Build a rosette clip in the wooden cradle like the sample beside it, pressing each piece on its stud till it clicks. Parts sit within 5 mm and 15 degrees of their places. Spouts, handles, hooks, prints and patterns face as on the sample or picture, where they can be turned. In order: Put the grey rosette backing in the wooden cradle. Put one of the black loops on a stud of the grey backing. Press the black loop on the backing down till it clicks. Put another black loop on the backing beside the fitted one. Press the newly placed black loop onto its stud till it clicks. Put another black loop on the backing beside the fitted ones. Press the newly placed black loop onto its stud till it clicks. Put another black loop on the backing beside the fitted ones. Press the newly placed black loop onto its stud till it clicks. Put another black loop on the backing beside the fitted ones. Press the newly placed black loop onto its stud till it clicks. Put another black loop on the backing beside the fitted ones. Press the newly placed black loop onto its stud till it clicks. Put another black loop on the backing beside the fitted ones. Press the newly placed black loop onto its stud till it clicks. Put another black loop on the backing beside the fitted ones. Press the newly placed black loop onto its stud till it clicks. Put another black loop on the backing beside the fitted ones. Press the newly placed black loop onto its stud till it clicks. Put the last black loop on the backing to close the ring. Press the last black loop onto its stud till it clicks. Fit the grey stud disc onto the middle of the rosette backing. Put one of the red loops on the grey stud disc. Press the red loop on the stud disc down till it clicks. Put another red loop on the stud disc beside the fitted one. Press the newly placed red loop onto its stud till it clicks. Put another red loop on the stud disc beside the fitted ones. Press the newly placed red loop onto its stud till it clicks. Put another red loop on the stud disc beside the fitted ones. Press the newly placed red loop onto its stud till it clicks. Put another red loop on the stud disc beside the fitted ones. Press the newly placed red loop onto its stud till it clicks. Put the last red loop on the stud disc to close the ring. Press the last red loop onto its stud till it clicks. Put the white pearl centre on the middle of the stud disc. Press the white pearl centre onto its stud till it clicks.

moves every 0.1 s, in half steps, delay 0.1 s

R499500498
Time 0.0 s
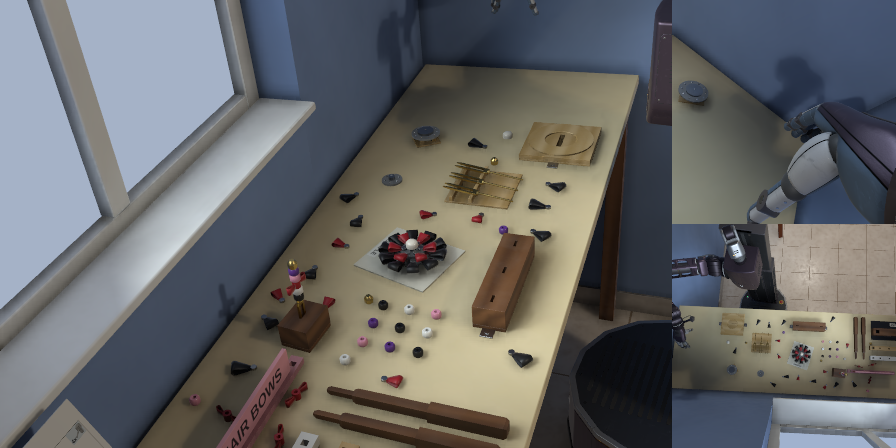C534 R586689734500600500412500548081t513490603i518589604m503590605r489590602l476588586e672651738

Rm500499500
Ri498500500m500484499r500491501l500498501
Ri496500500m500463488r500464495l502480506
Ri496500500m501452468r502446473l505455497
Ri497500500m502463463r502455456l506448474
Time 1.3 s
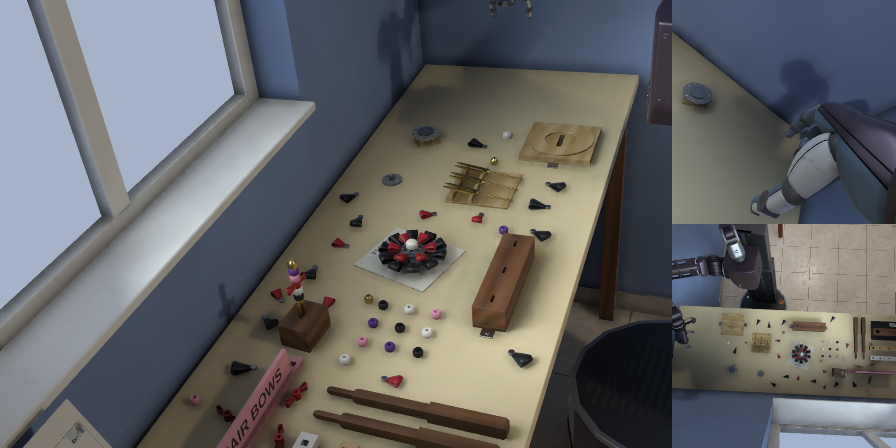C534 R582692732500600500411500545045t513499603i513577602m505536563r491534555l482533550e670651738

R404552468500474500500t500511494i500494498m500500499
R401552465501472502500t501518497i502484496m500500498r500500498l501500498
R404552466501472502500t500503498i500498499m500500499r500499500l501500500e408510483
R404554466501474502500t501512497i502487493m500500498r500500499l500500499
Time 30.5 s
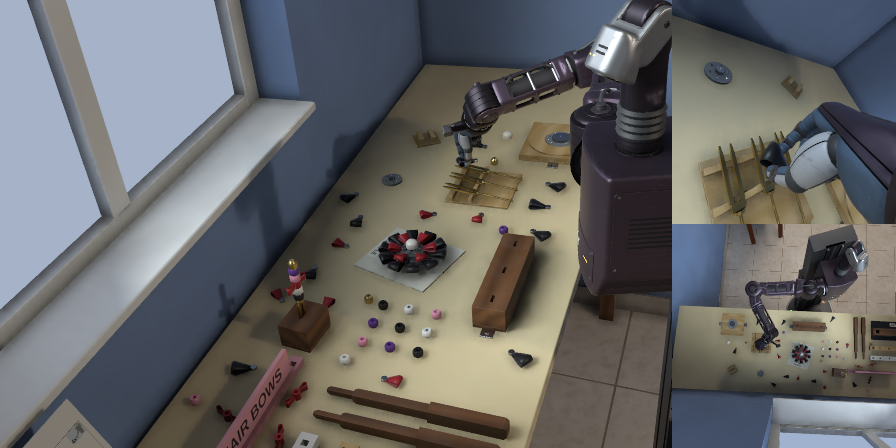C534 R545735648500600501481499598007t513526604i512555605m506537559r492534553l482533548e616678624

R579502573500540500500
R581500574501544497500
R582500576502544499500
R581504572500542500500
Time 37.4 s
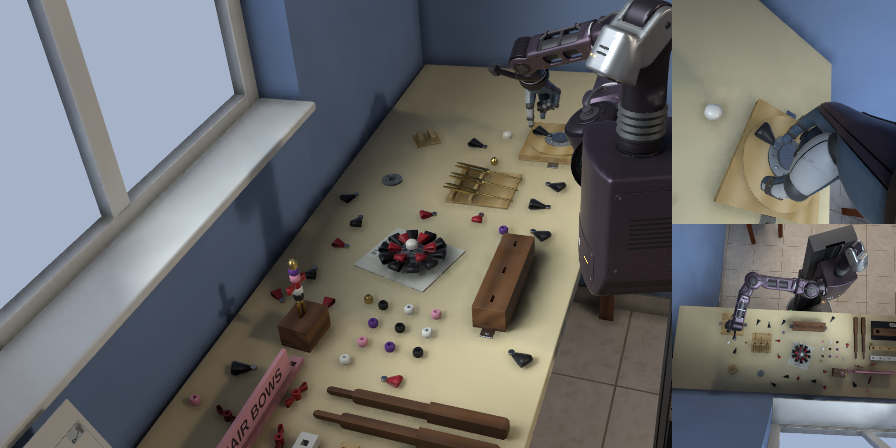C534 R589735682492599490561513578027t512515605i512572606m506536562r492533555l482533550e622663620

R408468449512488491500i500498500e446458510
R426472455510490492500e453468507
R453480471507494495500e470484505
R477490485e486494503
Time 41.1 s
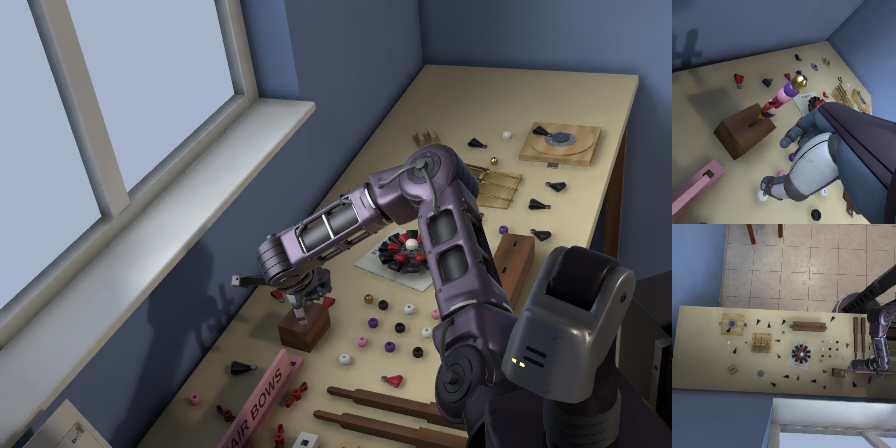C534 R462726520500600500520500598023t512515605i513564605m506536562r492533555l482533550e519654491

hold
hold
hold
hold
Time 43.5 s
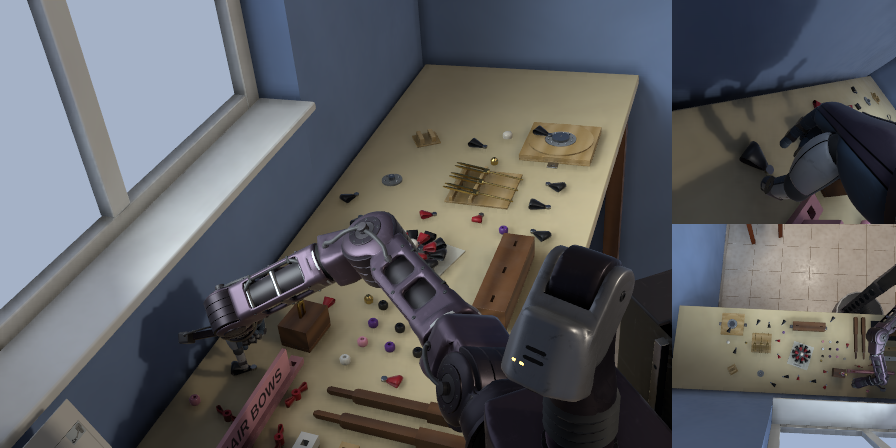C534 R431746520500600500494500600023t512515605i513564605m506536562r492533555l482533550e497677490

R477532502t500505500i500495500
R489530500t500504500i500495500
R499520498t500504500i500495500
R503510497t500504500i500495500
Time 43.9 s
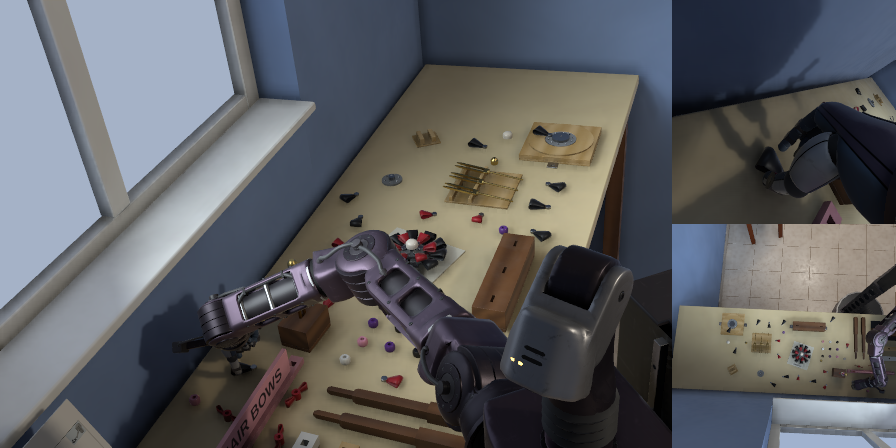C534 R428751520500600502494498600016t513519605i513559605m506536562r492533555l482533550e493684488

R502502499t500505500i500494500
Rt500504500i500494500
Rt500505500i501494500
Rt500503499i500496499
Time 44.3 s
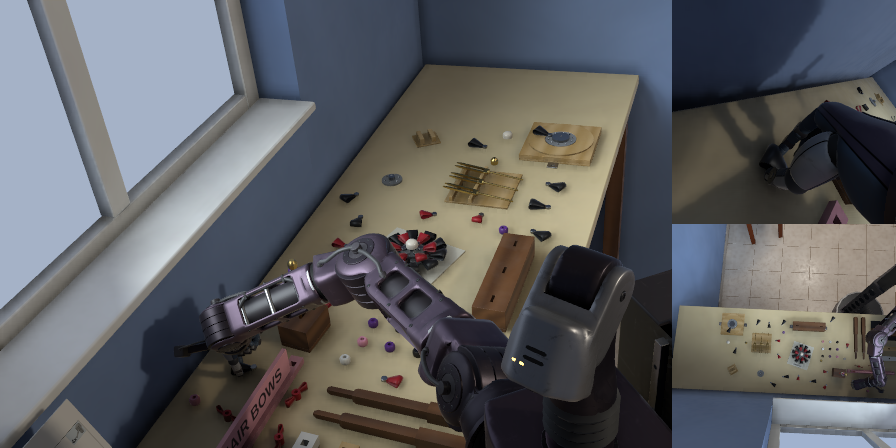C534 R428753520500600502494498600008t513524605i513553606m506536562r492533555l482533550e493685488

Rm500500499r500501498l500500499
Rm500500498
Rl500500498
R501490497
R501472497
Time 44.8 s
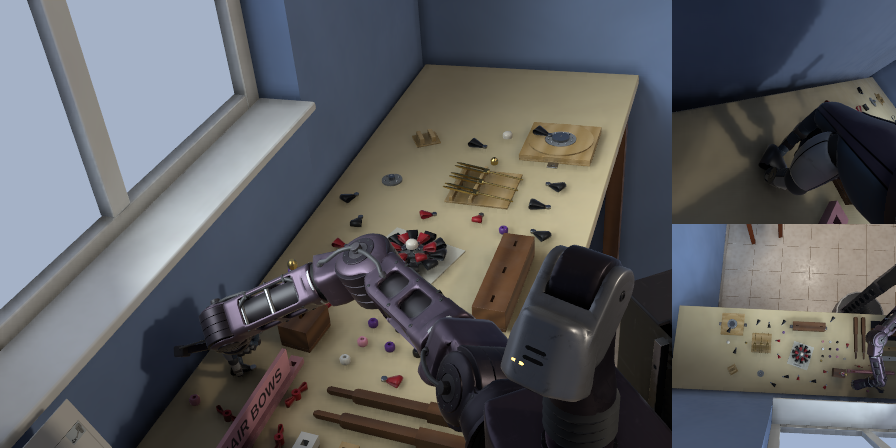C534 R428753520500600502494498600008t513524605i513552606m506537560r492534554l482533548e493685488

R501446497
R501422497
R502414499
R502424499
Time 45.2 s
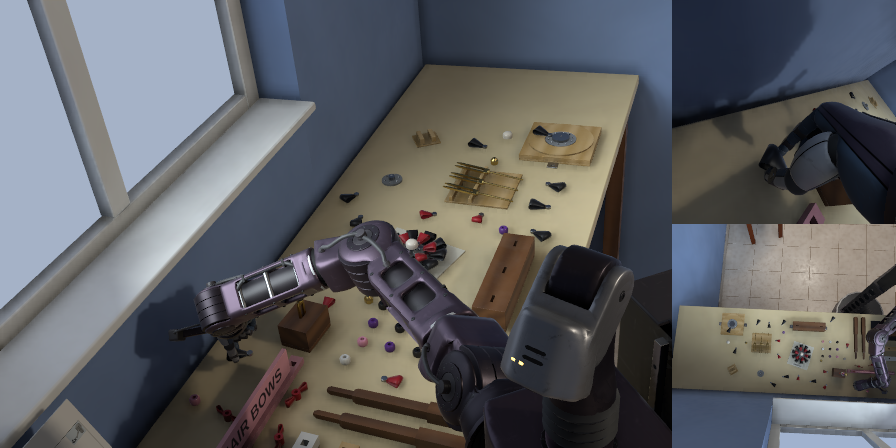C534 R428742520500600502494498600008t513524605i513552606m506537560r492534553l482533548e495680489

R499438498
R500444500498502501500
R502434499
R502414499e501446497
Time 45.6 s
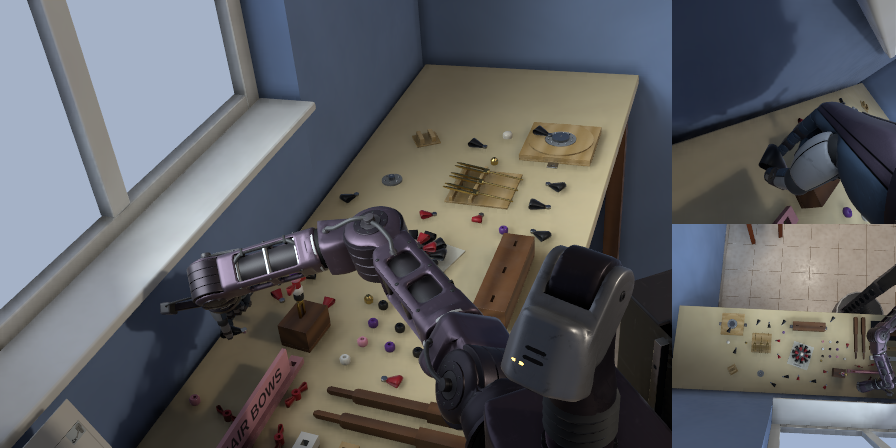C534 R428730521499600502495498600008t513524605i513552606m506537560r492534553l482533548e497675490

R501394497499500498500e497406486
R499384496e491388476
R498398494e494402472
R500446496498500501500e496446482
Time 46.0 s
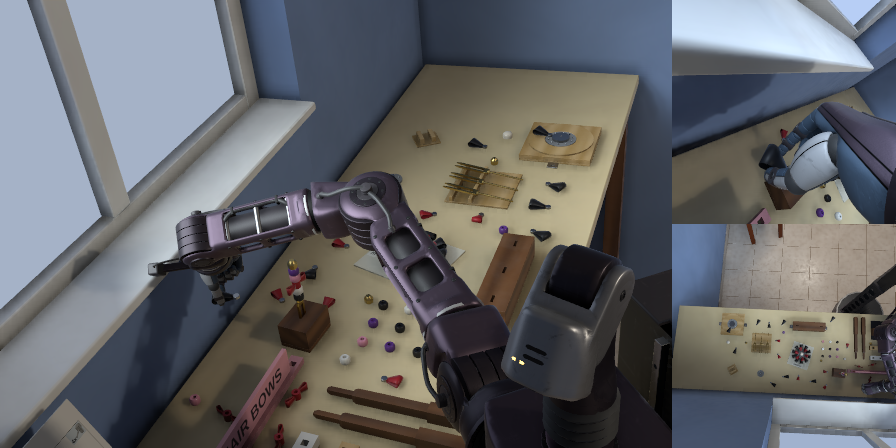C534 R428713521500600501495499600008t513524605i513552606m506537560r492534553l482533548e497660488

R501500497e495480491
R500542500e489496493
R500552500e485498493
R501534497e492498495
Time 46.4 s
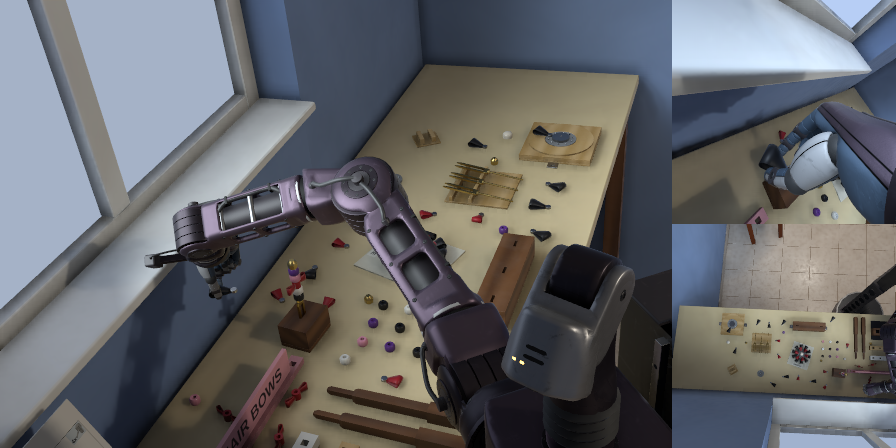C534 R428711521500600500495500600008t513524605i513552606m506537560r492534553l482533548e496652485

Re496502500
hold
hold
hold
B499498499
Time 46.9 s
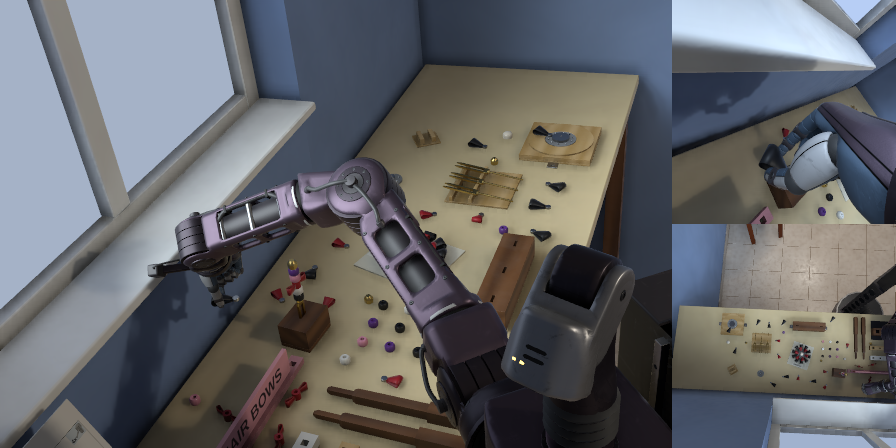C534 R428713520500600500495500600008t513524605i513552606m506537560r492534553l482533548e495652484

B498494496
B496488492
B493482487
B491476483
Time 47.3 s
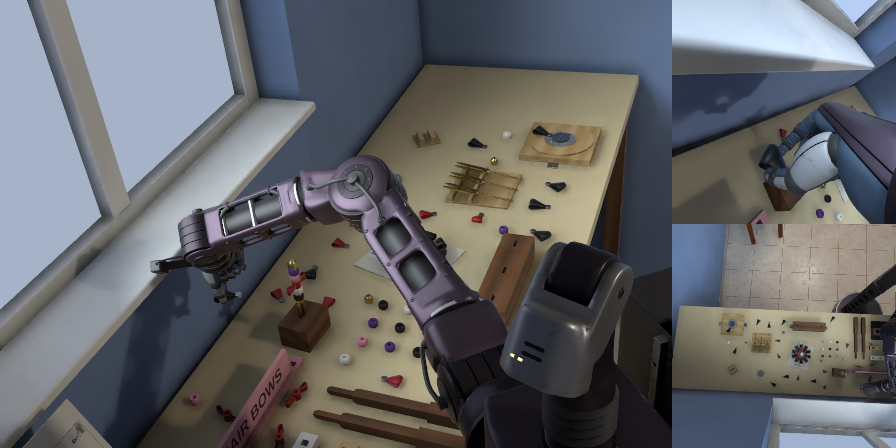C534 R429713524500600501496499600008t513524605i513552606m506537560r492534553l482533548e496652487

B489471480
B487466477
B485462474
B484458471
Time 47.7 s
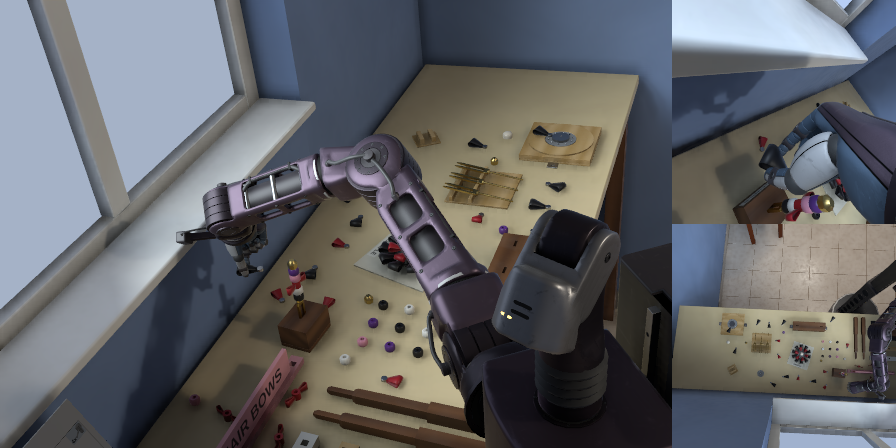C534 R438713543500600500501500600008t513524605i513552606m506537560r492534553l482533548e502652503

B482454468
B480450465
B479447463
B478444461
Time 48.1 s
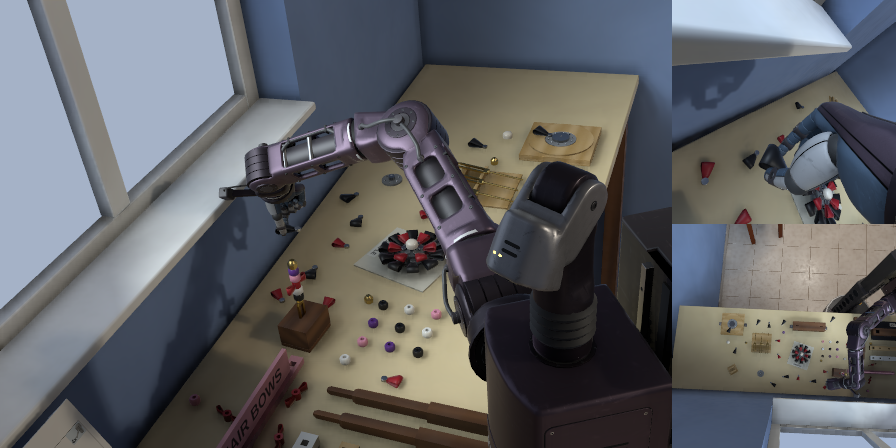C534 R454713572500600500510500599008t513524605i513552606m506537560r492534553l482533548e515652526

B477442459
B475439457
B475439457
B475438456
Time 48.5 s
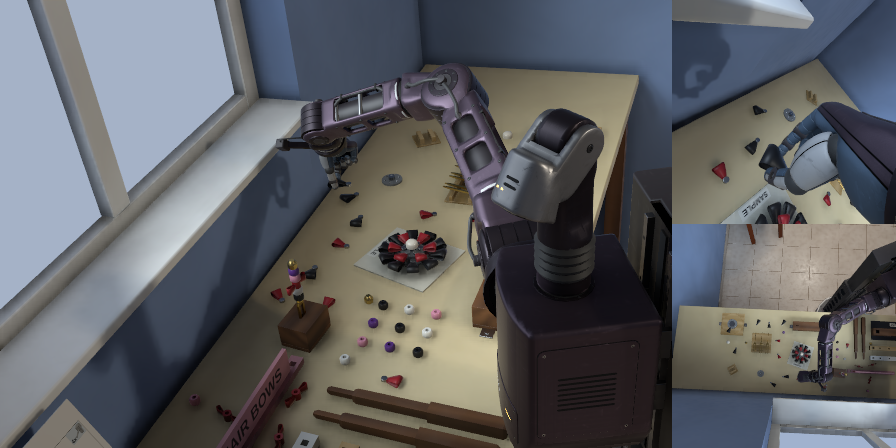C534 R480714608500600500522500598008t513524605i513552606m506537560r492534553l482533548e535652555

B475438456
B475438457
B475438457
B476439457
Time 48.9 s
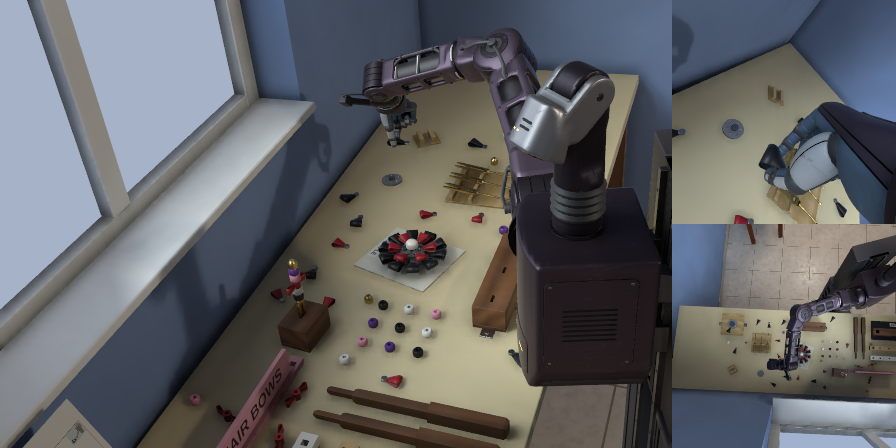C534 R511713642500600500534500594008t513524605i513552606m506537560r492534553l482533548e559652583

B476441458
B477443460
B478446462
B480448464
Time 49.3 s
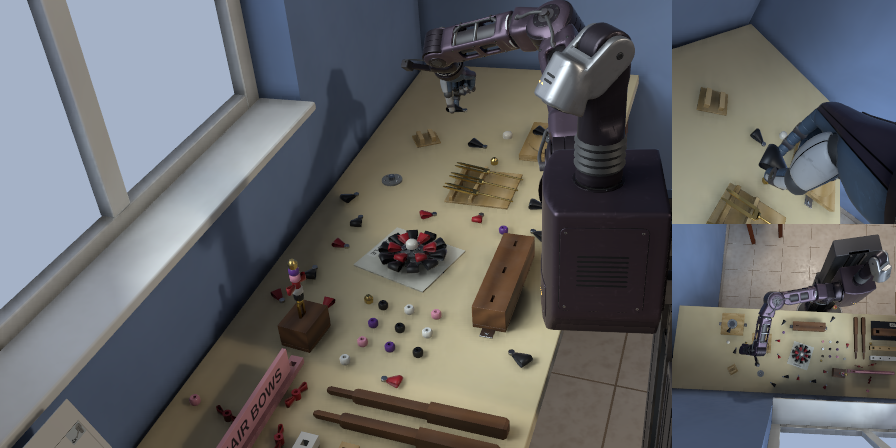C534 R546714672500600500545500589008t513524605i513552606m506537560r492534553l482533548e586652607

B481452467
B483455469
B485461473
B487465476
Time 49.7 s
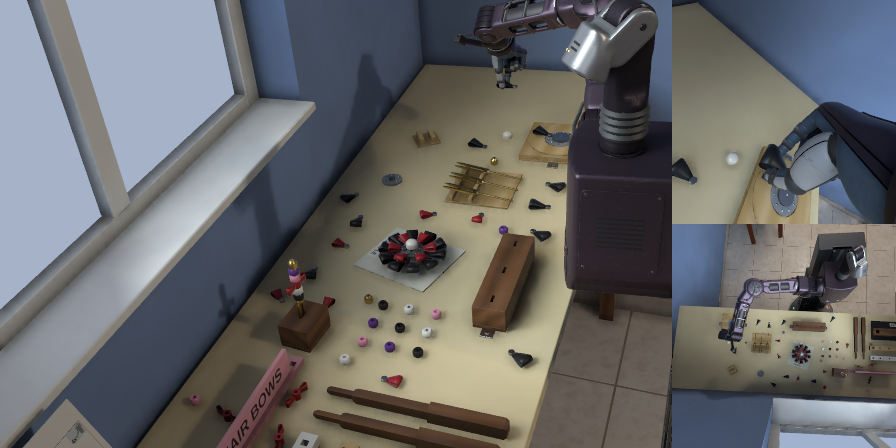C534 R576714693500600500553500585008t513524605i513552606m506537560r492534553l482533548e610651625

B488470479
B490475482
B492480486
B495485490
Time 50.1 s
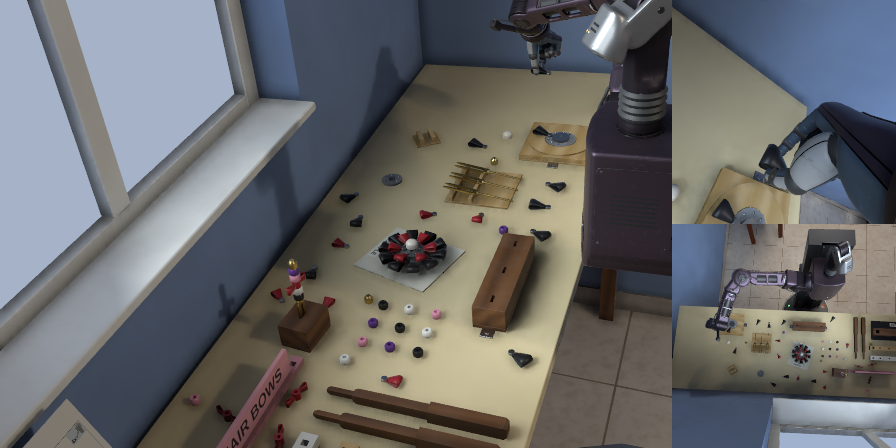C534 R597713704500600500559500581008t513524605i513552606m506537560r492534553l482533548e626651634

B497491494
hold
hold
R497500493
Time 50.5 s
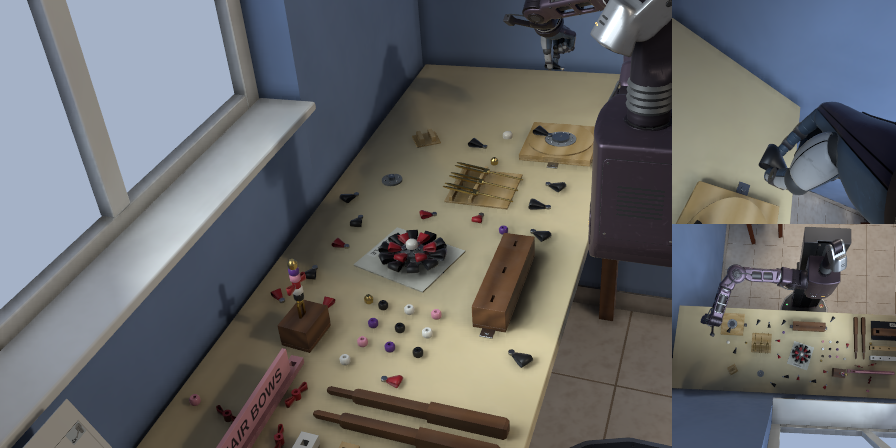C534 R604714708500600500560500580008t513524605i513552606m506537560r492534553l482533548e632651637

R492514484500492500500
R482532468500482500500
R470546447500470500500
R460554434500464500500
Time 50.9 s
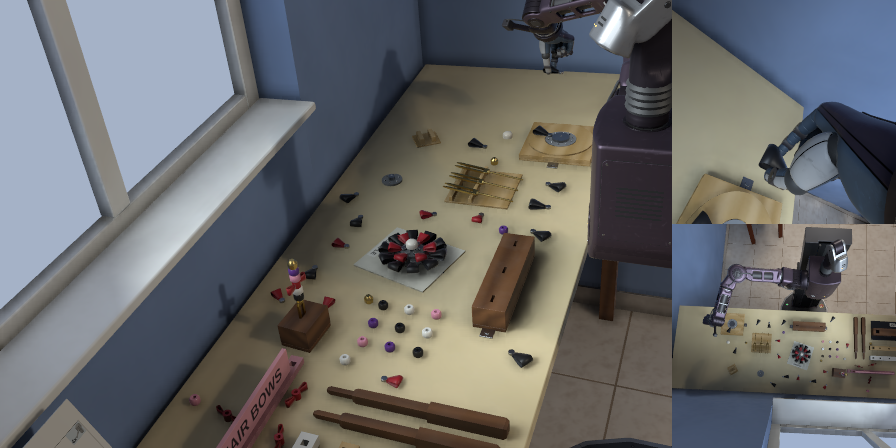C534 R602716705500600500556499583008t513524605i513552606m506537560r492534553l482533548e633651637

R457560426500460500500
R458564428498460501500
R464572439498460501500
R471580451498462501500
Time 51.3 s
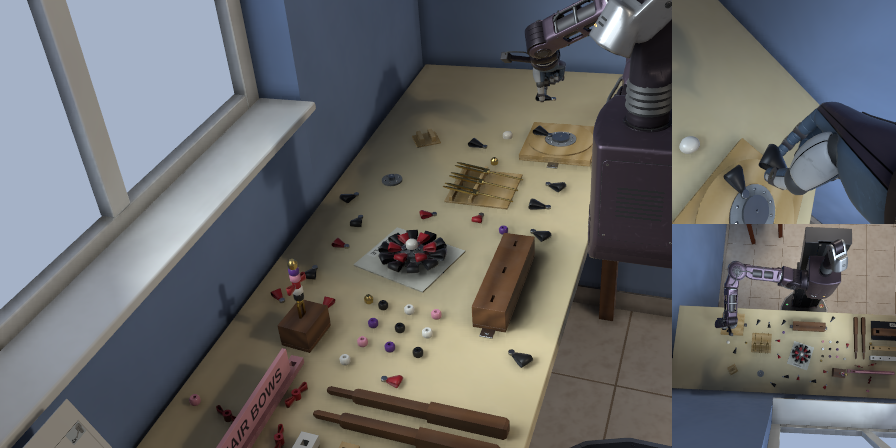C534 R594727692500600501533499594008t513524605i513552606m506537560r492534553l482533548e636651636

R481578467500466500500
R489566483500474500500
R495538493500486500500
hold
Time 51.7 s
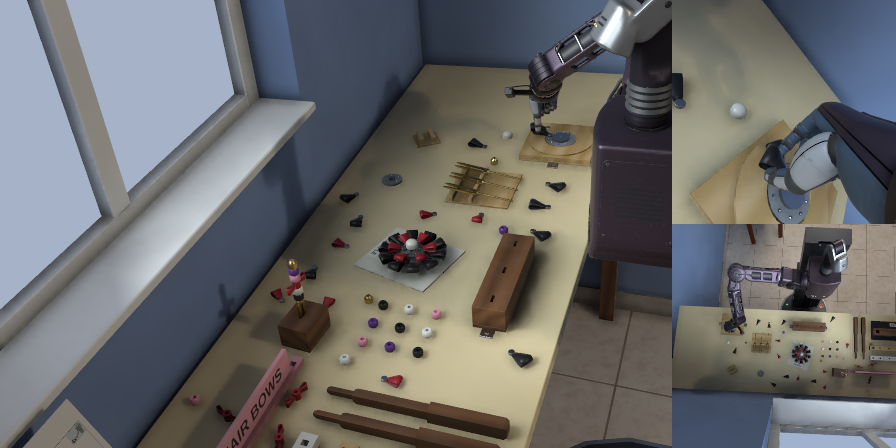C534 R590742685500600500511500599008t513524605i513552606m506537560r492534553l482533548e637657637

R499500498
hold
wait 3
R500498500
hold
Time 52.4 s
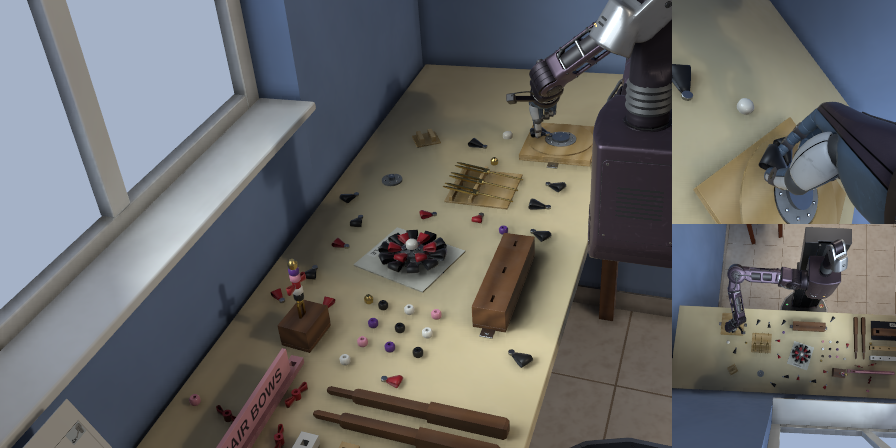C534 R590744685500600500509500600008t513524605i513552606m506537560r492534553l482533548e637659638

hold
hold
R503506501
R503514503500502500500
R503518503
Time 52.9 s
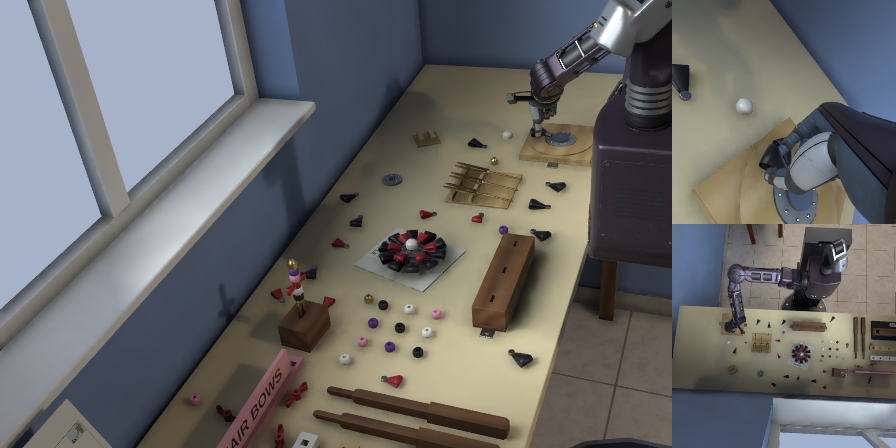C534 R590745686500600500509500600008t513524605i513552606m506537560r492534553l482533548e637659638

R500514500500502500500
R499508498
hold
R499502498
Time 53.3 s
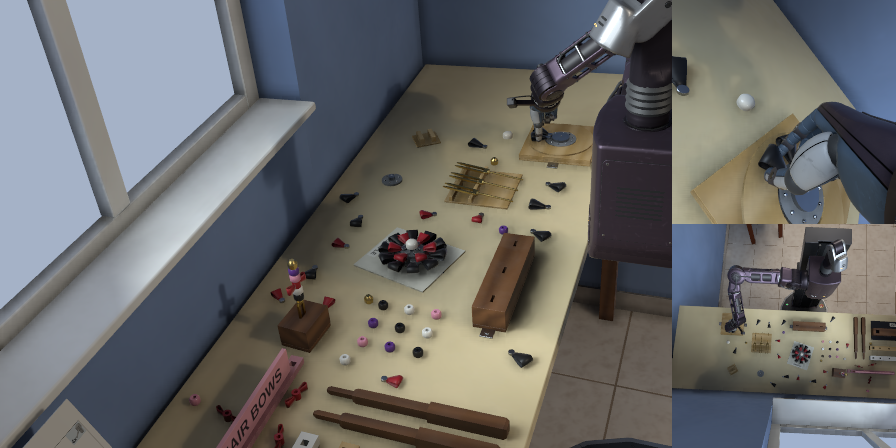C534 R591747686500600500510500599008t513524605i513552606m506537560r492534553l482533548e637662638

hold
hold
hold
Rt501502499i500498499m500500499r500500499
Rt500501500i500499500
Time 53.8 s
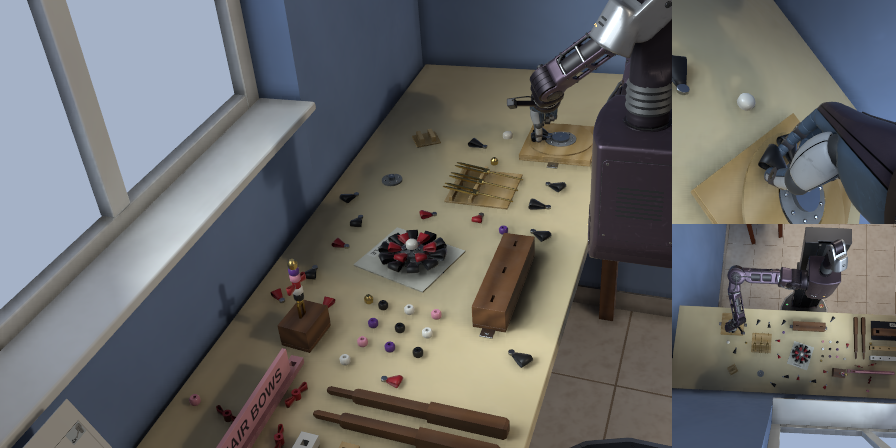C534 R591748686500600500510500599008t513524605i513552606m506537560r492534553l482533548e637662639

Rt500499500i500501500m500500501r500500501
Rt500497500i500503500m500500501r500500501
Rt500495500i500505500
Rt500494500i500509500m500500501r500500501l500500501
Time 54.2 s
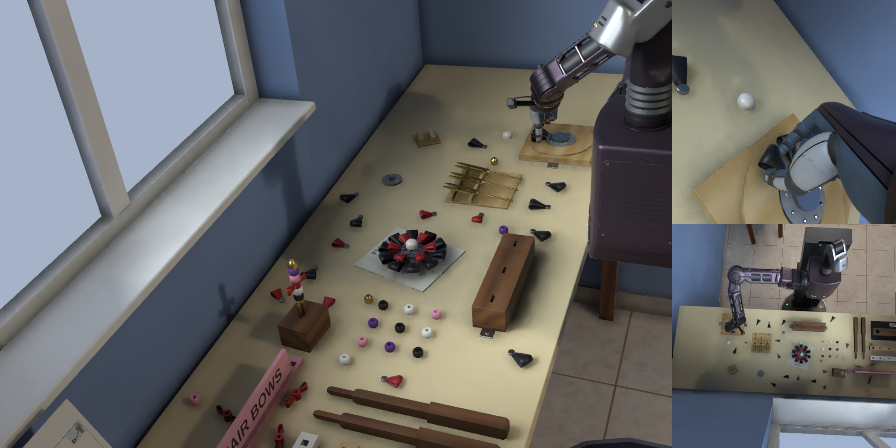C534 R591748686500600500510500599009t513523605i513553606m506537560r492534553l482533548e637662639

Rt500497500i500509500
Ri499510500m499500501r500500501
Rt500501500m499500501r500500501l500500502
Ri499510500
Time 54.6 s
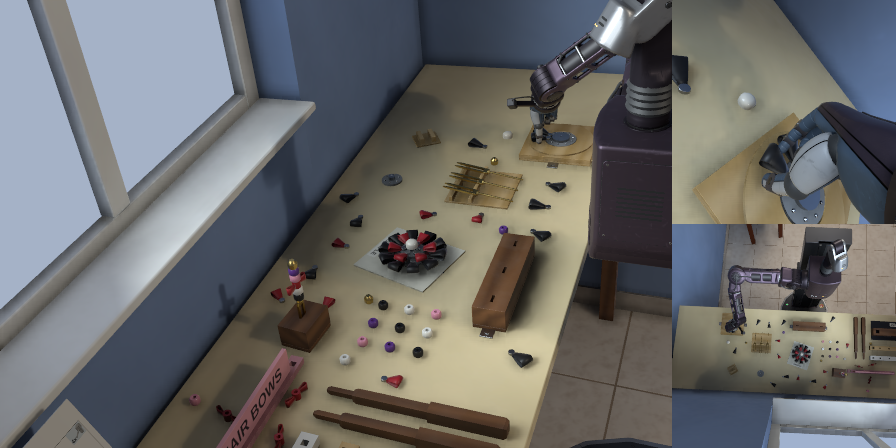C534 R591748686500600500510500599016t513518604i513556605m505537561r492534554l482533549e637662638

R499498503m500500501
R491498504i499511501
R482498504i499511501
R476498505i499511501
R476494505
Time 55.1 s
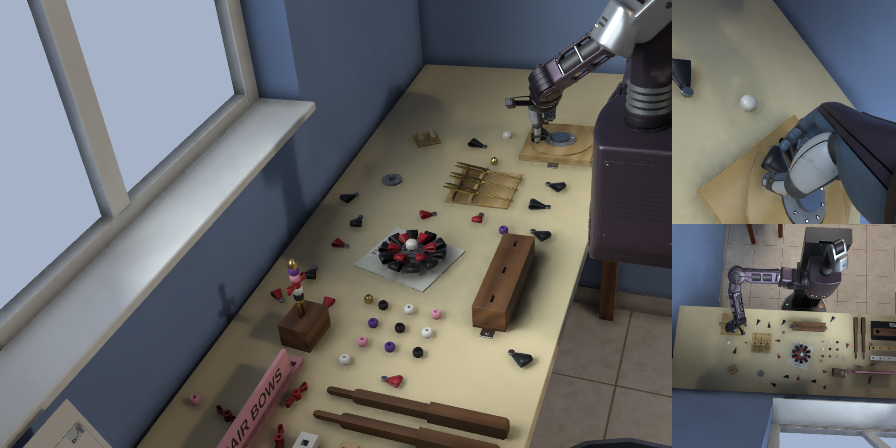C534 R589747686500600500510500599017t513518605i513559605m505537562r492534555l482533550e636663639

R485482501i499507501e492492501
R500472496498500501500i500499501e496466495
R525470482490500502500i500494500
R544478470480500503500i501492500
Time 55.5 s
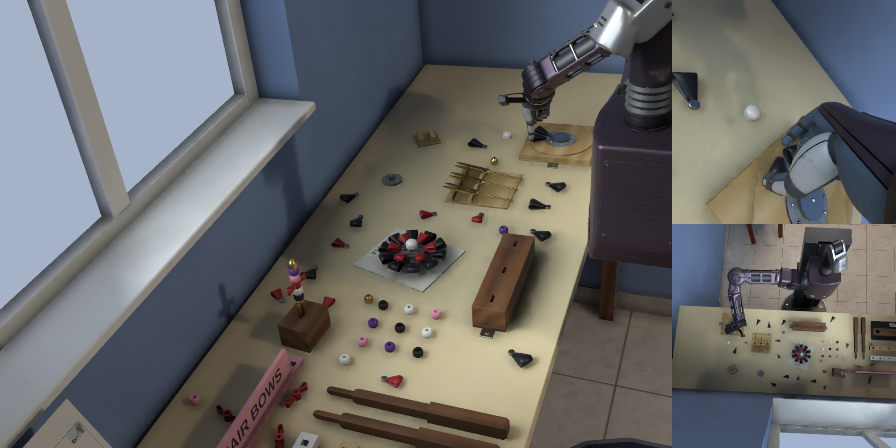C534 R587745687500600500510500599021t513518605i512568606m505537562r492534555l482533550e636663639

R550492468474500504500
R539504473473500502500i500497500
R522516483483500500500
R508522493
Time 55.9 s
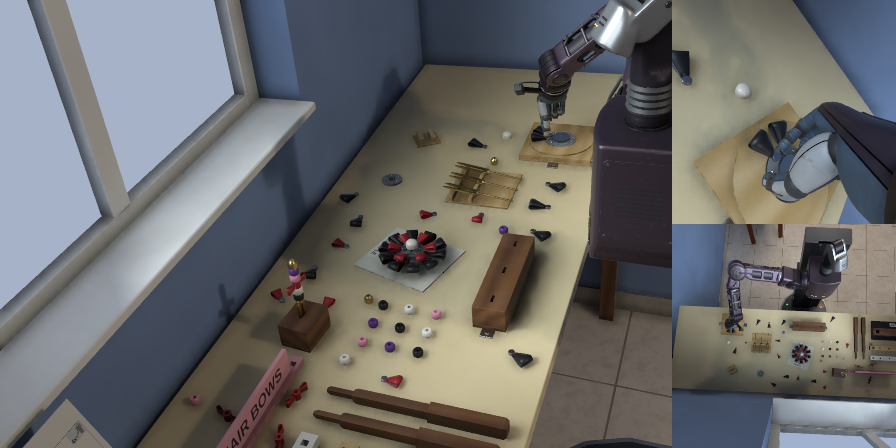C534 R595743681498599485510515598018t513518605i513561606m505537562r492534555l482533550e637652636

R501526497
R498524501500500500500
R500524500
R499528498
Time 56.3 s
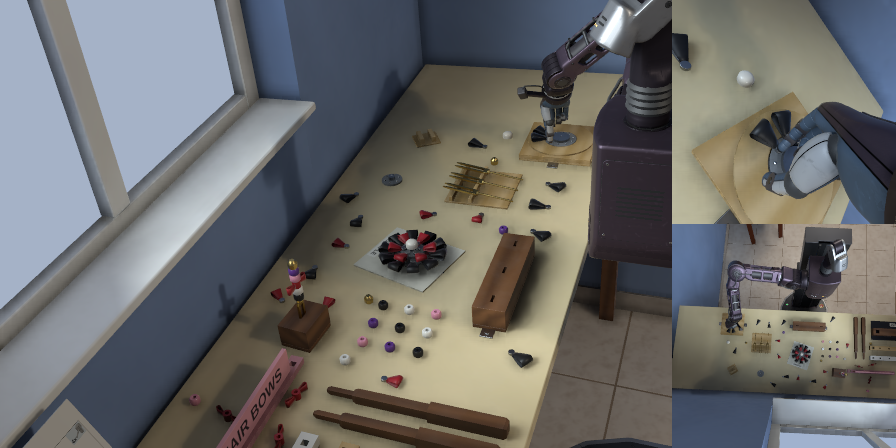C534 R596746680498598482510518598017t513519605i512559605m505537562r492534555l482533550e637654636

Ri500503501
Ri500505501
Ri500507502
R497522493i500509503
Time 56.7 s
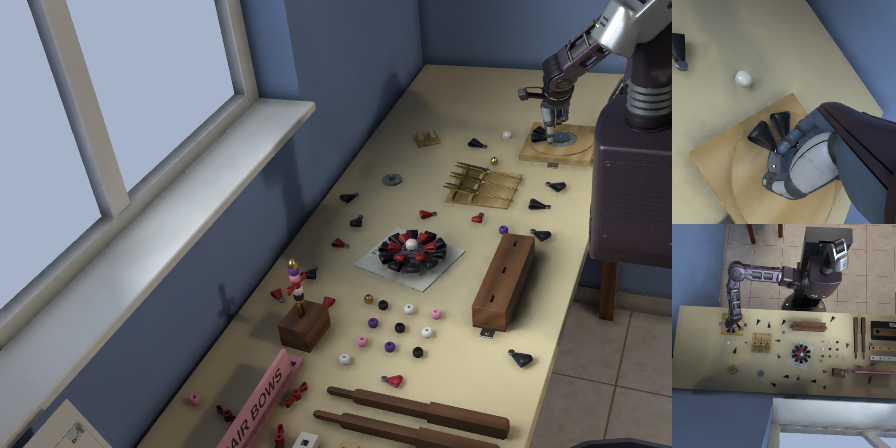C534 R596747681498599484510516598014t513519605i513555604m505536562r492534555l482533550e637655637

Ri499510503
Ri499511503
Ri499513503e511524502
Ri499514503e524540502
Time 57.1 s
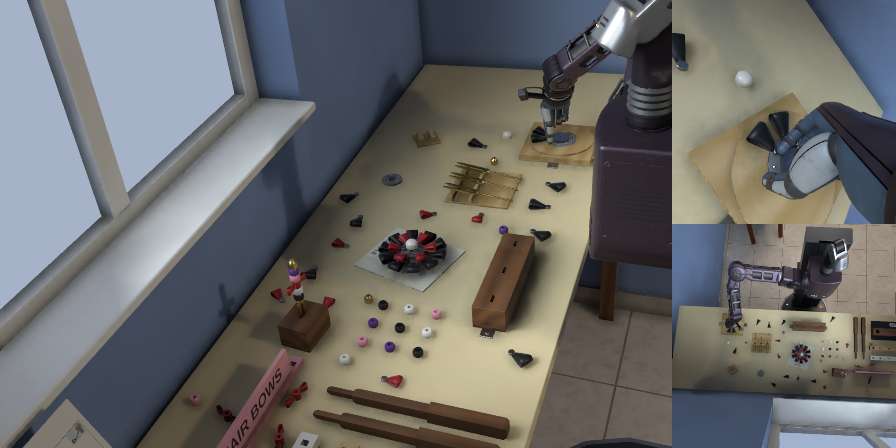C534 R596747681498599484510516598014t513519605i513554604m505536562r492534555l482533550e637655637

Ri499515503e530546500
Ri499516502e524548502
Ri499517502e522544500
Ri498518502e517540500
